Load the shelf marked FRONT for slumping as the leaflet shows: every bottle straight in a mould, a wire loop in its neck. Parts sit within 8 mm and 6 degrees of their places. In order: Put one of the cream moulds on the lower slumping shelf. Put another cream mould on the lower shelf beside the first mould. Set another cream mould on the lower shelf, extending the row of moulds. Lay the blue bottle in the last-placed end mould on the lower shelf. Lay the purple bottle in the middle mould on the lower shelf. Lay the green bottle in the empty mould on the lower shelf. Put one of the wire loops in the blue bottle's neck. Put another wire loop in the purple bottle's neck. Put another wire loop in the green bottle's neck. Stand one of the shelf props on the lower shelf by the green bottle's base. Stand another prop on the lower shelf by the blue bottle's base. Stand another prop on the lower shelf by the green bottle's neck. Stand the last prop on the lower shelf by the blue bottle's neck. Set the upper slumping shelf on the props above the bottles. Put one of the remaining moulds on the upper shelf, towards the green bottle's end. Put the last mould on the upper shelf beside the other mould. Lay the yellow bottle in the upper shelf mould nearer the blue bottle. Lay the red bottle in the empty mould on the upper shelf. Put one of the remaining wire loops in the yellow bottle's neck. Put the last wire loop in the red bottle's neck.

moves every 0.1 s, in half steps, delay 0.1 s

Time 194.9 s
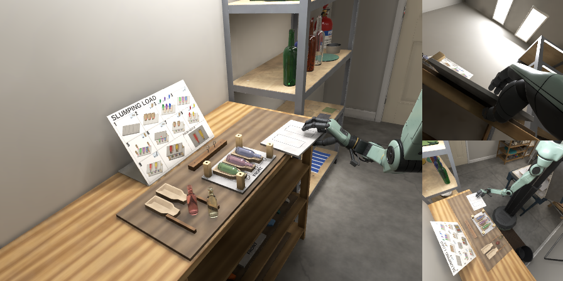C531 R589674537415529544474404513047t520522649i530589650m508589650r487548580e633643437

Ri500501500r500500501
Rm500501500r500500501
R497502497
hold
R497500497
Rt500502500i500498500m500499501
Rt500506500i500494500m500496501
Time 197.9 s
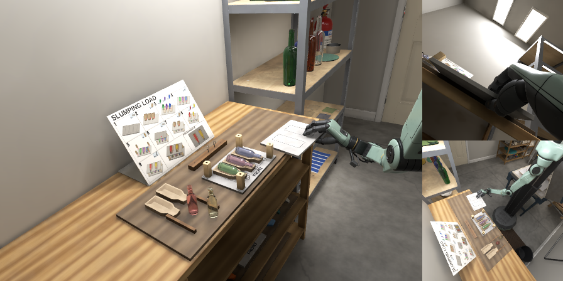C531 R589675537415529544474404512005t520542648i531566650m509566649r486551575e633642438

R499498496503500503500r500500497
R499494496507500504500
R499492496508500506500t505536484m498486493r500501497
R499488496510498507500
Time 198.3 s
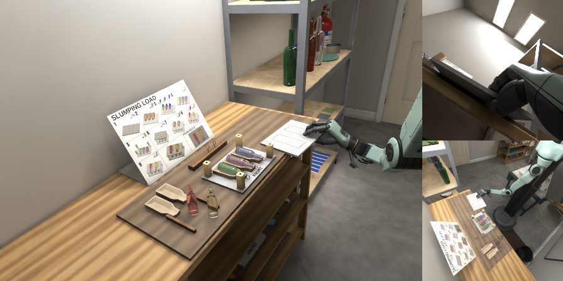C531 R589674537414525545477403509005t520541649i531565650m508564648r486552573e633642439

R499482496513498507500m499489494r500501497
R500472497510500507500
R499466496506500506500i496486493m500492496
R497468494
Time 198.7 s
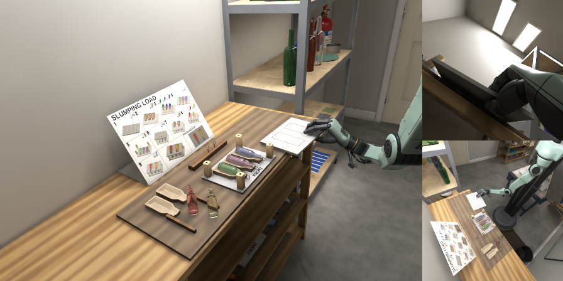C531 R589670538413518546481402502004t520539649i531563649m508562647r486554572e633640442

R500468494
R501474496
R500484497t504539483i499487495m500494497
hold
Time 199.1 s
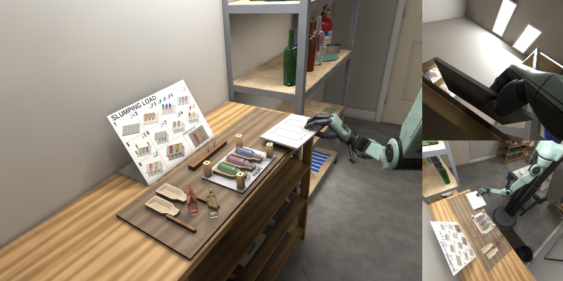C531 R589665537413518546480402501004t520539649i528563649m507561647r486554572e633642439

hold
R497496494501500504500
hold
R499494493
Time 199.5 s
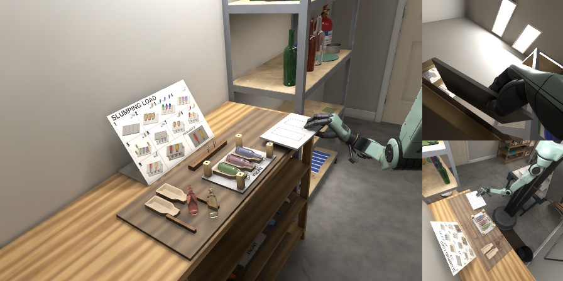C531 R589665537413518546481402501004t521539649i530562649m508561648r486554572e632642438

R500486494500500506500e509476538
R500472497e511460540
R500458497e511450537
R500448494t503540482i497488494m499495497e508450528
